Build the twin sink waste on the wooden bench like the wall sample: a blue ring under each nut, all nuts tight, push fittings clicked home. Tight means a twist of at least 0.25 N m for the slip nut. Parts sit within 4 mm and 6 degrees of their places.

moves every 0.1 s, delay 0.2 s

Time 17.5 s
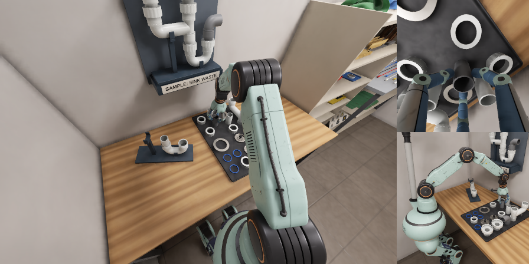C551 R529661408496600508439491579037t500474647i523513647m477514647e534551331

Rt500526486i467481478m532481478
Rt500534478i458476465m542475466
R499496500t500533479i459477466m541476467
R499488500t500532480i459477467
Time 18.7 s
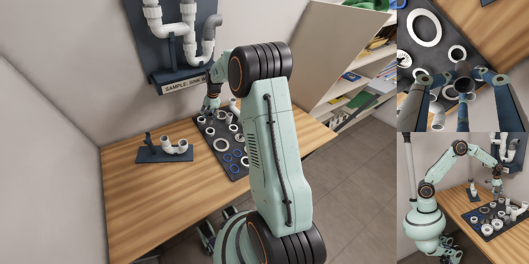C551 R514642393498600503435497576032t500478646i522513646m478513646e527535316

R464481462501496501500
R464483462501496501500m541477468
R465486462501497501500
R465489462501497501500
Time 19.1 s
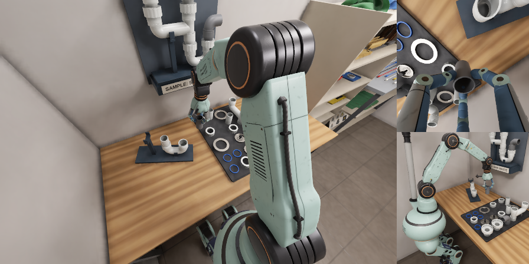C551 R498634377497600506431494572032t500478646i522513646m478513646e524525302

R470492469
R479496479
R488499488
hold
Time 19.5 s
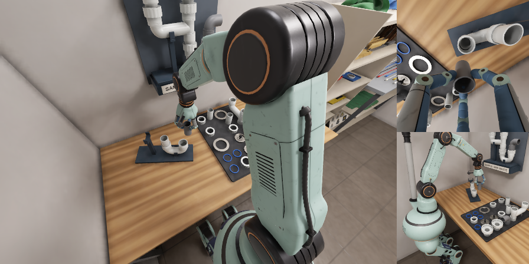C551 R484629362496600508429492570032t500478645i522512646m479514646e522521294

R500500499500500501500t500531481i458478467m541477468
hold
hold
hold
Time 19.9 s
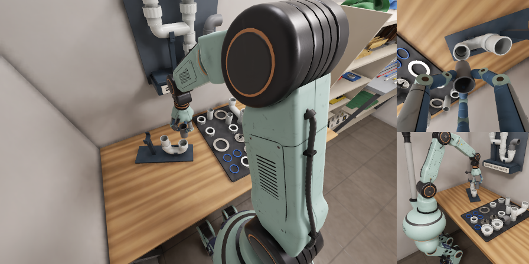C551 R482629360495600507429491570032t500478645i522513646m479514646e522520293

R498500495499500500500
R497500489
R496502485499500499500
R496505484498500499500
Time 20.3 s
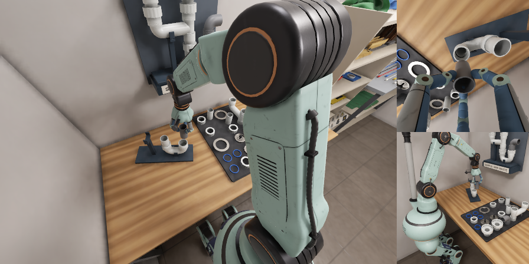C551 R481629358495600507429492570032t500478645i522513646m478514646e522520292

R497508488
R499509494
R500509498
R500508500
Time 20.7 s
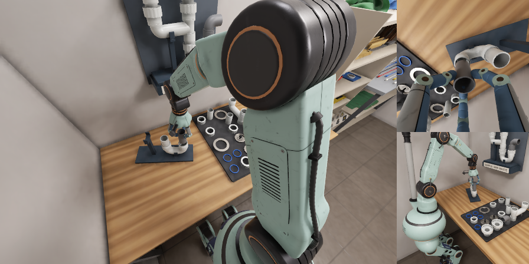C551 R480632353496600505429494570032t500478645i522513646m478514646e521520291

R500509500
R500510500
R500514500
R500517500
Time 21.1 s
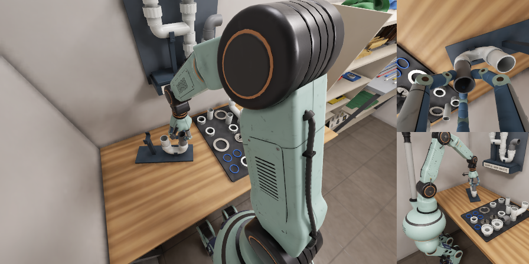C551 R480636352496600505429494570032t500478645i521513646m478514646e520521293

R500514500
R500510500
Ri458478466m542478468
hold
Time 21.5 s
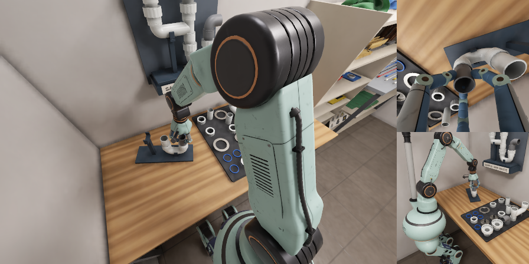C551 R480642353496600505429494570032t500478645i521513646m478514646e518523296

R500501500
hold
Rt500524487i465483478m534482479
Rt500508497i487493495m513493495
Rt500499500i501500500m499500500
Rt500497500i502501500m498501500
Rt500496500i504502500m496502500
Rt500487500i510505500m490505500
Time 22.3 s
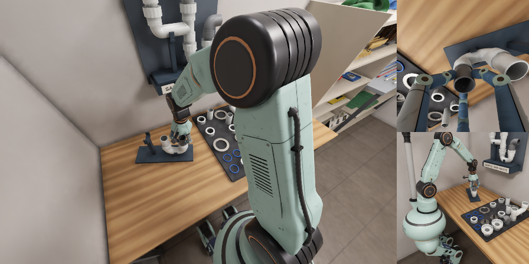C551 R480642353496600505429494570036t500477646i523514647m477515646e518523296

Rt500487500i510505500m490505500
Rt500491500i506503500m494502500
Rm499500500
Rt500500501i499500500
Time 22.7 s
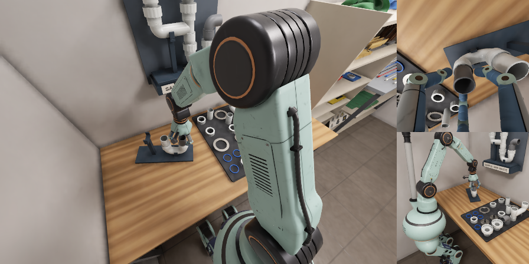C551 R480643353496600505429494570058t500464646i532518647m468519646e518523296

R500499500
R500493500
R500485500
R502477500
R507475500500499500500
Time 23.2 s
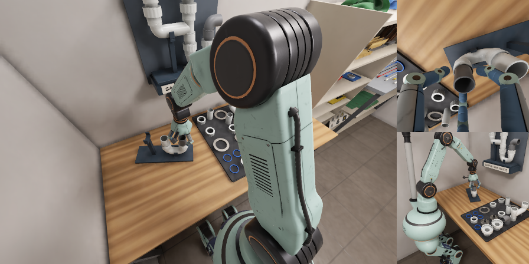C551 R480641352496600505429494570058t500463647i532519647m468519646e519522294

R521482500500496500500
R536493500499492499500
R546503501499489499500
R550511501499486498500
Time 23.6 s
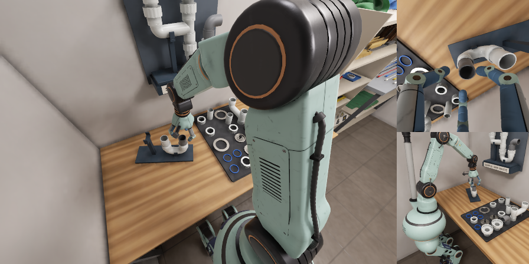C551 R486632352496600505426494567058t500463647i532519647m468519646e525518289

R550517501500484498500
R549520500500483498500
R549521500499483498500
R548522500499484498500
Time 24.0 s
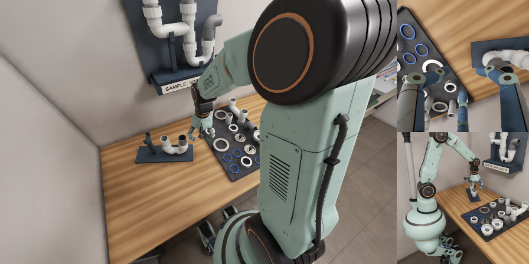C551 R508637353497600503413496550058t500463647i532519647m468519646e530517290

R547524501499484498500
R546525501500483499500
R546526500500483499500
R546526500499484498500
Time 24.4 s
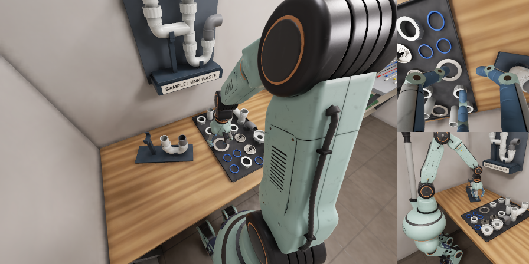C551 R529647353498600501404498527058t500463647i532519647m468519646e535520297

R544526500499486498500
R539525500500489499500
R529519500500494499500
R518512500500497499500
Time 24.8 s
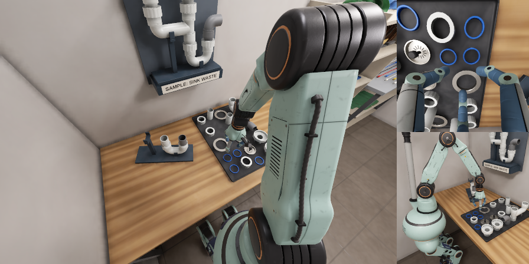C551 R548659352499600500400499505058t500463647i532519647m468519646e542525306

R508505500
hold
R500500500
hold
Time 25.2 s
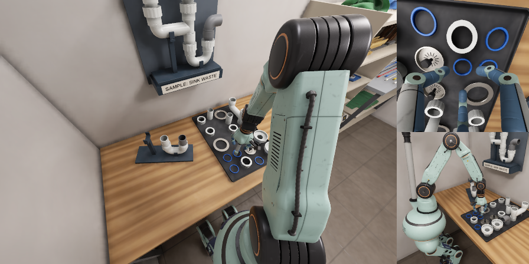C551 R555663352500600500400500500058t500463647i532519647m468519646e544527309

hold
R500504500500502500500
R501510499500504500500
R501517498500507500500
R502521498500509500500
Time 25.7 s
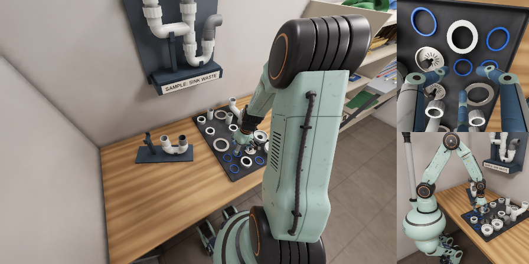C551 R555664352500600500400500502058t500463647i532519647m468519646e544528311

R501519498500506500500
R500514499
R500509500
R500505501
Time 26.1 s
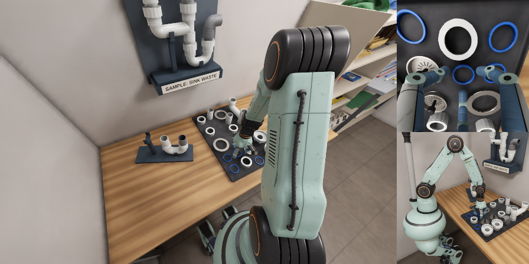C551 R556672351500600500401500512058t500463647i532519647m468519646e545533316

R500503500
Rm499500501
hold
Rt500499500
Rt500505500i496497500m503497501
hold
Rt500505500m504497500
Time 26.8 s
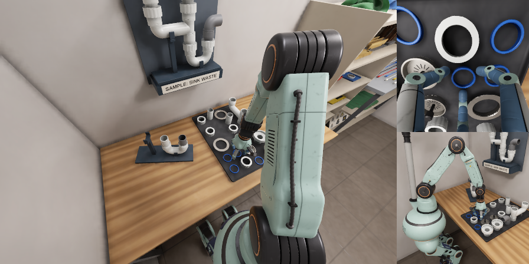C551 R556674352500600500401500512057t500463647i532519646m469519646e545533317

Rt500505500i496498500m504497500
Rt500505500i496498500m504497500
Rt500505500i496498500m504497500
Rt500503500i499499500m504497500
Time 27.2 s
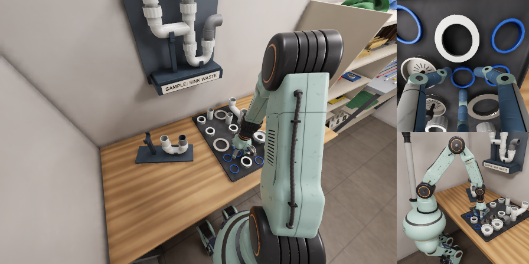C551 R556674352500600501401500512048t500469647i527516646m472517646e545533317

Rt500502499i498499499m502499499
Rt500504499i496497499m504498499
hold
Rt500504499
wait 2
R500497499
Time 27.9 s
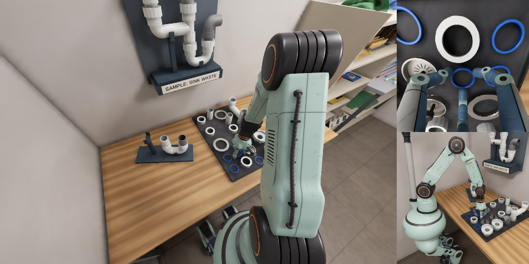C551 R556674352500600500401500512045t500470647i526515646m473516646e545533317

R498490499
R490480500500501500500
R481474501
R470471501500502500500
R462469501500503500500i496498498
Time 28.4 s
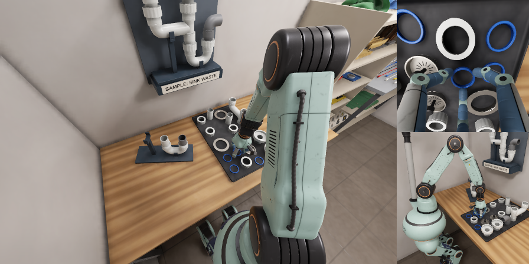C551 R553668351500600500401500513045t500471647i526515647m473516646e542528311

R458470500500504500500
R457471500500504500500
R457473501499504500500
R457474501499505501500
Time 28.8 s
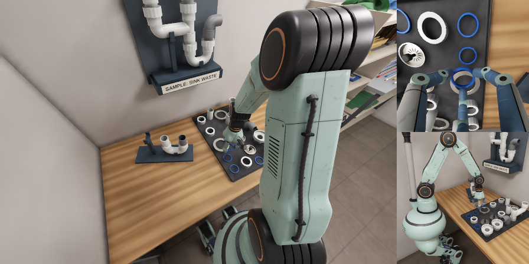C551 R536655352501600501402501517044t500471647i526515646m473516646e535521300

R456475501500505501500
R455475501500504500500
R455477501500504500500
R453478501500504501500
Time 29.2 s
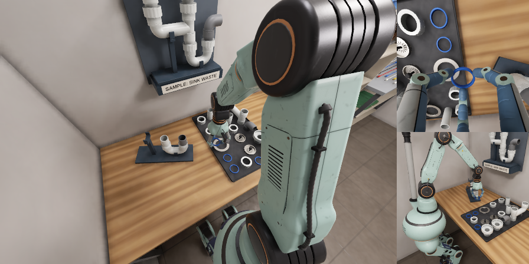C551 R517643352501600500403501524044t500471647i526515646m473516646e530519293

R453480501500504501500
R452481501500505501500
R452484501499505501500
R451486500499504501500
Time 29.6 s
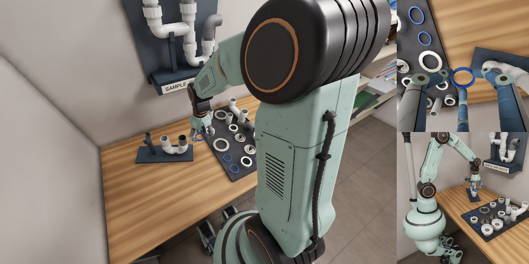C551 R497634353501600500405501530044t500471647i526515646m473516646e525519291

R450490501500504500500
R450494501500504500500
R452500500500503501500
R456505500500502501500
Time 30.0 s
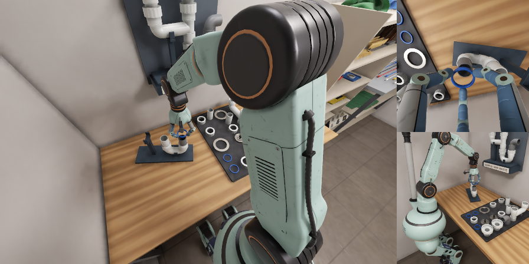C551 R475628353501600500407501537044t500471647i526515646m473516646e517523294

R468507500
R481506501
R492504501
hold
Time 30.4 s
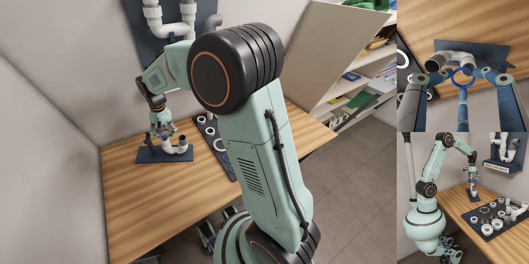C551 R459630354501600499408501539044t500471647i526515646m473516646e509528298

R500500500
hold
hold
R500502500494501499500
R499505500488501499500
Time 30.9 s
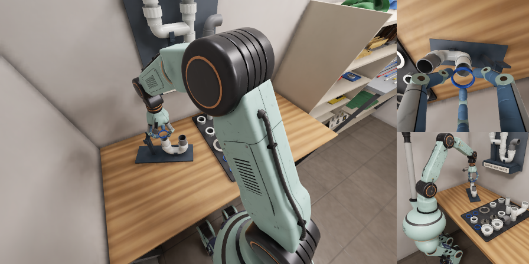C551 R457631354500600500408500539044t500471647i526515646m473516646e509528298

R499508501486500499500
R500509502488500499500
R500508501493500499500
R500507499
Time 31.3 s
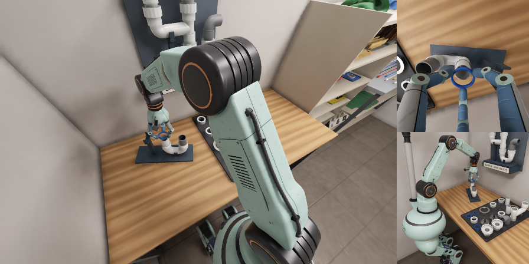C551 R457633354502599484408508539044t500471647i526515646m473516646e505535305

R500504498502500500500
R500502497504500501500
R501502497507500501500
R501502497510500501500
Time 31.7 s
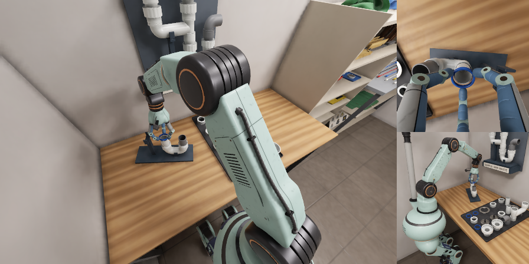C551 R457636353502598482408509539044t500471647i526515646m473516646e505535305

R500503497511500501500
R500505497510500501500
R500509499507500501500
R500513500
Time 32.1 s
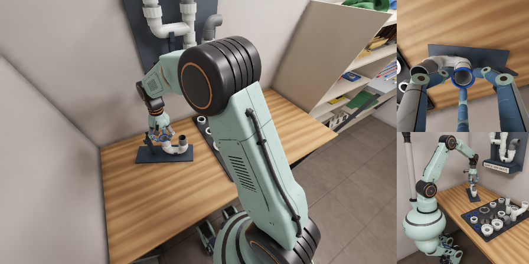C551 R457637352501600495408502540044t500471647i526515646m473516646e507530300

R500514500501500500500
R500513500
R500511500
R500508500
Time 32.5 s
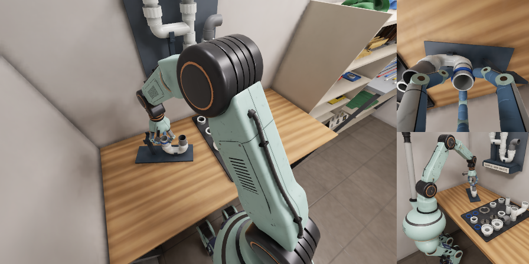C551 R457642352500600500408500540044t500471647i526515646m473516646e506531300

R500507500
R501507500
R501506500
R500504500
